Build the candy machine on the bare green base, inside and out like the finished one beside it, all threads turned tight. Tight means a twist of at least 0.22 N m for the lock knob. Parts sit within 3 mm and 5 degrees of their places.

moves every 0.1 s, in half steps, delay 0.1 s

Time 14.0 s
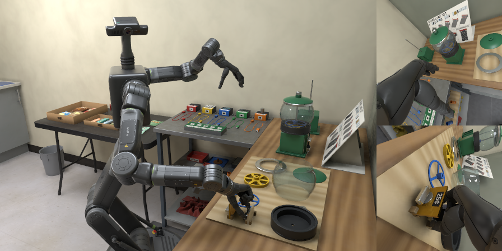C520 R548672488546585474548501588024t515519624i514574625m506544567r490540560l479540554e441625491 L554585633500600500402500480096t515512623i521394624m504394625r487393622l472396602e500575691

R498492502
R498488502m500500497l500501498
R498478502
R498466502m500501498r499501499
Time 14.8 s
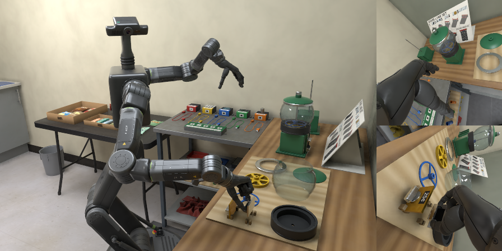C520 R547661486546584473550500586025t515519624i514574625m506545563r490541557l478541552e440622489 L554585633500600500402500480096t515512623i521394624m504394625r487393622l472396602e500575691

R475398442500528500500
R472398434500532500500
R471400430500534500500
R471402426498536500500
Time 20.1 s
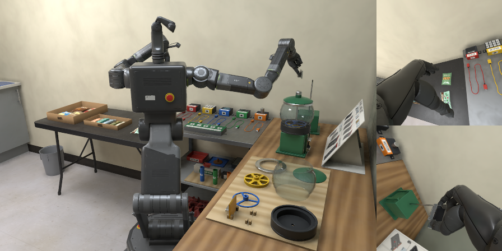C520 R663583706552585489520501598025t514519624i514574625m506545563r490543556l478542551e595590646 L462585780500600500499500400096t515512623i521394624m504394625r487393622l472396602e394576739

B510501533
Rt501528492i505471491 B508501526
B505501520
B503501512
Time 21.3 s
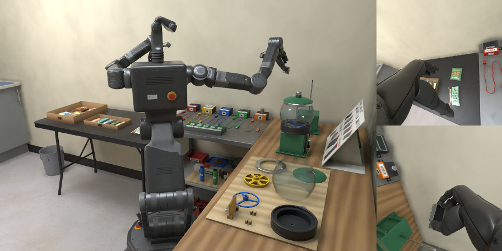C520 R654583735552585496507501600025t513520624i517574625m506545563r490543556l478542551e594590668 L445585784500600500512500401096t515512623i521394624m504394625r487393622l472396602e383575736

hold
R502508496500502500500
R507520493500504500500
R515540491500510500500
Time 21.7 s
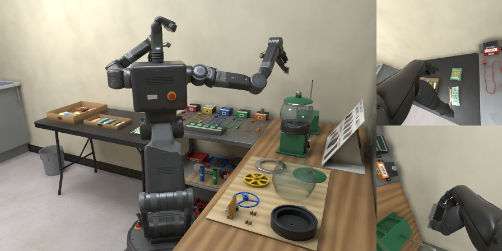C520 R654583735552585496508501600025t514519624i516574625m506545563r490543556l478542551e594590668 L445585784500600500512500401096t515512623i521394624m504394625r487393622l472396602e383575736

R523554488500512500500
R529572483500516500500
R536588479500518500500
R538596478500520498500
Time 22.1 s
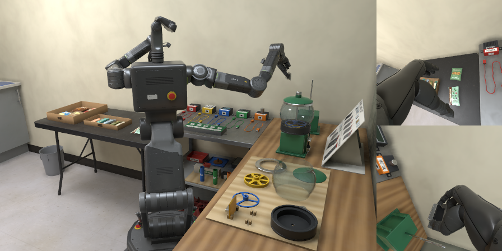C520 R659594733552585491515501599025t514519624i516574625m506545563r490543556l478542551e593595664 L445585784500600500512500401096t515512623i521394624m504394625r487393622l472396602e383575736

R538596478500522498500e490528475
R536594481502520498500e490526479
R536596481502520500500e491522485
R534598481500518500500e491522493
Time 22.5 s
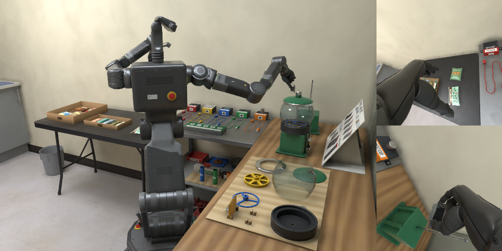C520 R667613729550585484529501596025t514519624i516574625m506545563r490543556l478542551e591601659 L446585784500600500512500401096t515512623i521394624m504394625r487393622l472396602e383575736

R531596483500516500500e494518497
R523584488500512498500
R513566493
R504544496500504500500
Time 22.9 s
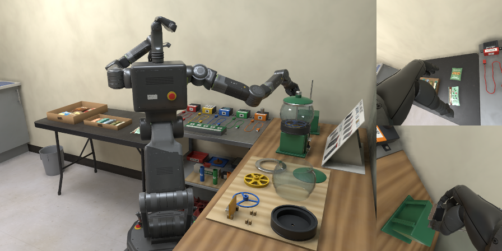C520 R673633725548585478540501592025t514519624i516574625m506545563r490543556l478542551e589605658 L445585784500600500512500401096t515512623i521394624m504394625r487393622l472396602e383576736

R498532498500502500500
R496516500
R496510500t504528492
hold
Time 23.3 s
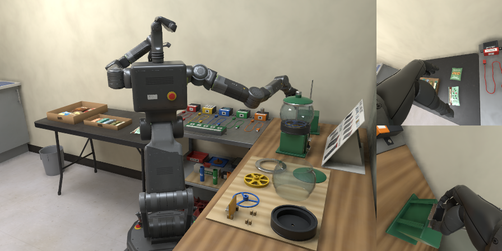C520 R674641725548585477541501591025t515519624i516574625m506545563r490543556l478542551e588608658 L445585784500600500512500401096t515512623i521394624m504394625r487393622l472396602e383576736

hold
R498496498
hold
hold
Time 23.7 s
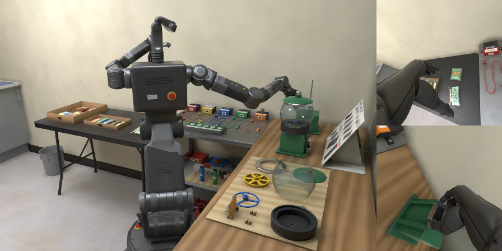C520 R674641725548585478541501591025t516519624i515574625m506545563r490543556l478542551e588608658 L445585784500600500512500401096t515512623i521394624m504394625r487393622l472396602e383576736

hold
R502498498500498502500
R502502498
R500504498500498500500
R498506500
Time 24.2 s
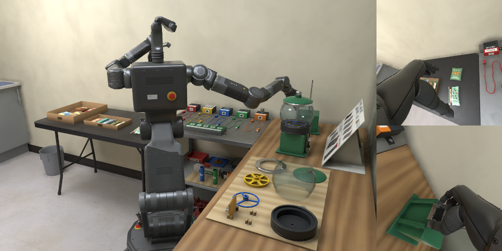C520 R675642724547585478540501592025t516519624i515574625m506545563r490543556l478542551e589608659 L445585784500600500512500401096t515512623i521394624m504394625r487393622l472396602e383576736

R498506500
R498506500
R496508498
R496508498
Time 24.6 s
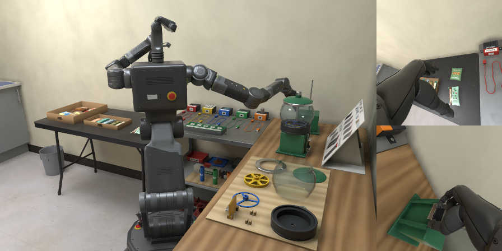C520 R675644725548585478540501592025t516519624i515574625m506545563r490543556l478542551e588608659 L445585784500600500512500401096t515512623i521394624m504394625r487393622l472396602e383576736

hold
hold
hold
R496508500
R496520500t501528492
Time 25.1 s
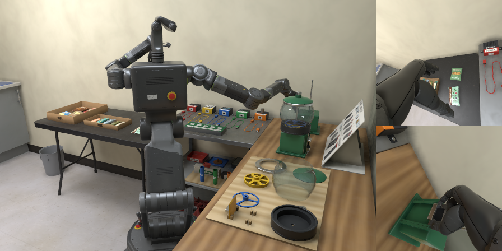C520 R675645724548585478540501592025t516519624i515574625m506545563r490543556l478542551e588609658 L445585784500600500512500401096t515512623i521394624m504394625r487393622l472396602e383576736

R498540498
R498552498
R498570498
R498580498
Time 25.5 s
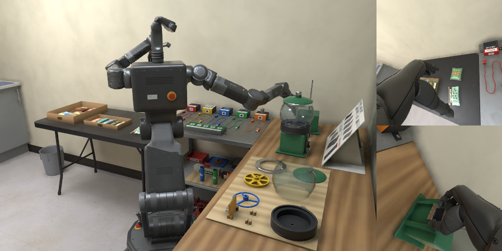C520 R675652725548585478540501592025t516519624i515574625m506545563r490543556l478542551e587611659 L445585784500600500512500401096t515512623i521394624m504394625r487393622l472396602e383576736

R498570498
R496552498
R498532500
R498522500
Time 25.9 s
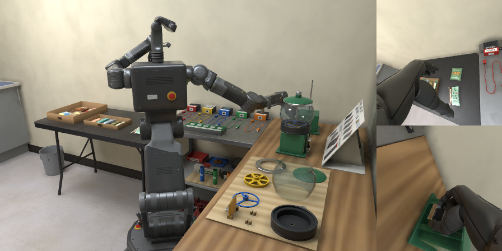C520 R675666725548585478540501592025t516519624i515574625m506545563r490543556l478542551e585615662 L445585784500600500512500401096t515512623i521394624m504394625r487393622l472396602e383575736

R498510500
R498504498
R498500498
hold
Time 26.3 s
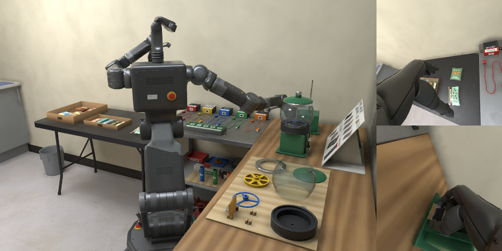C520 R675670725548585478540501592025t516519624i515574625m506545563r490543556l478542551e585616663 L445585784500600500512500401096t515512623i521394624m504394625r487393622l472396602e383575736

hold
Rt500515497i501485497
Rt501500500i500499500
Rt500499500i500501500
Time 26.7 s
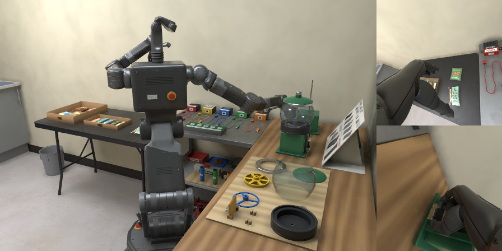C520 R675670725548585478540501592025t516519624i515574625m506545563r490543556l478542551e585617663 L445585784500600500512500401096t515512623i521394624m504394625r487393622l472396602e383575736

Rt500498500i501501500
Rt499498500i500502500
Rt499497500i500502500
Rt499491500i500507500m500499504r500499504l500498503
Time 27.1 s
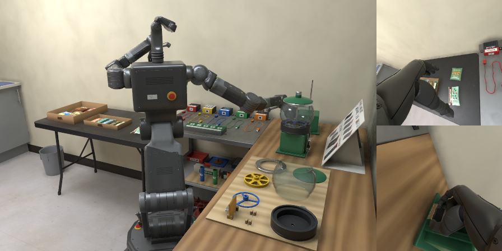C520 R675670725548585478540501592028t516518624i515577625m506545563r490543556l478542551e585617663 L445585784500600500512500401096t515512623i521394624m504394625r487393622l472396602e383575736

Rt499490500i500509500m500499506l500498504
Rt498491500i500508500m500500506r500498507l501498508
Ri500501500m500500506
R496498500t497498500i499498500m500500505r500501503l500500507
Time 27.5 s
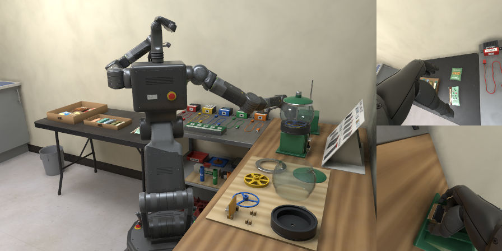C520 R675670725548585478540501592041t516509624i515585625m506544569r490541562l479539556e585617663 L445585784500600500512500401096t515512623i521394624m504394625r487393622l472396602e383575736

Ri500497500m500499504r500500502l500500506
R496496500t498501500i500498500r500500502l500500505
R492492503t499502500m500500501r500499503
R484488505t501504500r500499503l500500502
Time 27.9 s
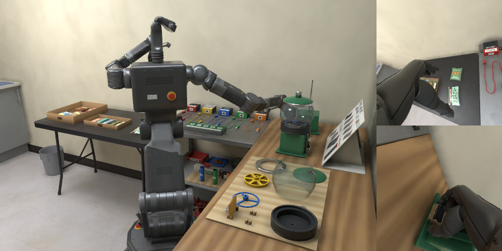C520 R674670725548585478540501592040t514507624i515583625m506543574r490541565l479539563e584617662 L445585784500600500512500401096t515512623i521394624m504394625r487393622l472396602e383575736

R475482508
R459476512500496500500l501499498
R441464513500492500500r500500499l501499497
R421456511500484500500
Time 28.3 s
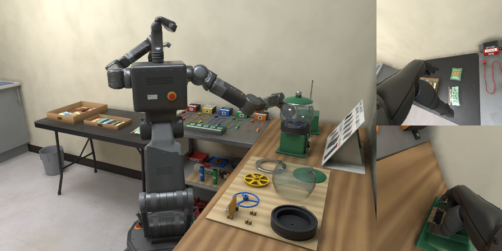C520 R669667727548585479539501592037t515511624i515582625m506544574r490540567l479539563e584618659 L446585784500600500512500401096t515512623i521394624m504394625r487393622l472396602e383575736

R406446507500476500500l500500498
R396442502500470500500
R391438498500466500500
R389442496500464500500l500501499
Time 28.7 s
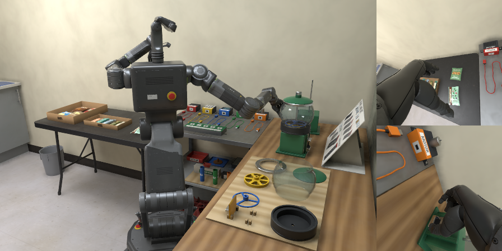C520 R651657729552585487523501597036t515511624i515582625m506544574r490540566l479538561e580619648 L445585784500600500512500401096t515512623i521394624m504394625r487393622l472396602e383575736

R387448496500462498500e482486437
R385460495500460498500
R383472495500458500500e471504450
R381484495500456500500e462524461
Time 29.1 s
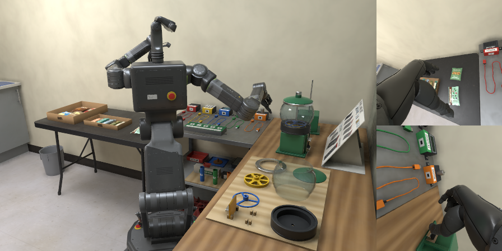C520 R629647728555584501498500600036t515511624i515582625m506544574r490540566l479539560e576618635 L445585784500600500512500401096t515512623i521394624m504394625r487393622l472396602e383575736

R381494495500456500500
R381502495500458500500
R381508495500458500500e457522470
R381514495502458500500e453528474
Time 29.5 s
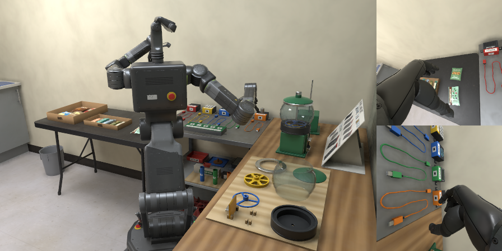C520 R606647728553583516470501595036t515511624i515582625m506544574r490540566l479539560e569621627 L445585784500600500512500401096t515512623i521394624m504394625r487393622l472396602e383576736

R381520497502456500500e459518472
R397520495500462500500
R421516497500472500500
R454510498500482500500
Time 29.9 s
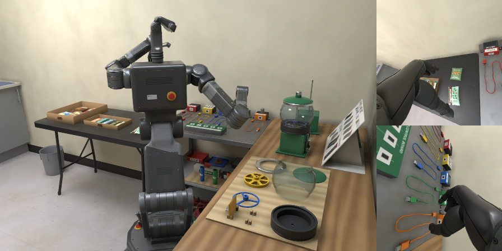C520 R585650728548583530445501584036t515511624i515582625m506544574r490540566l479539560e561624622 L445585784500600500512500401096t515512623i521394624m504394625r487393622l472396602e383575736

R478504500
hold
hold
hold
hold
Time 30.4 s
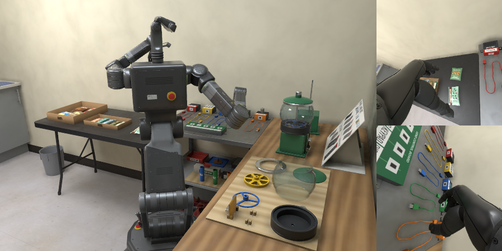C520 R581651728546583533441500581036t515511624i515582625m506544574r490540566l479539560e560623620 L445585784500600500512500401096t515512623i521394624m504394625r487393622l472396602e383575736

hold
R500500502
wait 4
B499500496
B497500490
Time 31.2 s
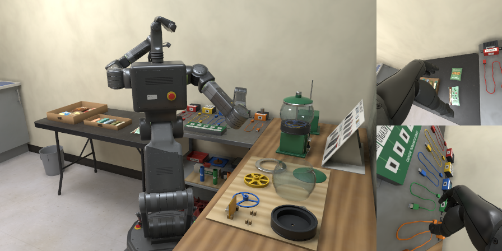C520 R581652728546583533441500581036t515511624i515582625m506544574r490540566l479539560e560623620 L445585784500600500512500401096t515512623i521394624m504394625r487393622l472396602e383575736

B495499483
B493499476
B491499468
B489500461
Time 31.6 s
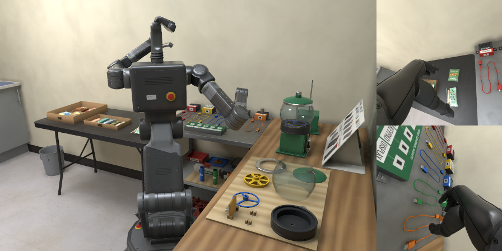C520 R584652721547583531445501583036t515511624i515582625m506544574r490540566l479539560e559623614 L451585783500600500507500400096t515512623i521394624m504394625r487393622l472396602e387575737

B487499455
B485499449
B483499443
B482499438
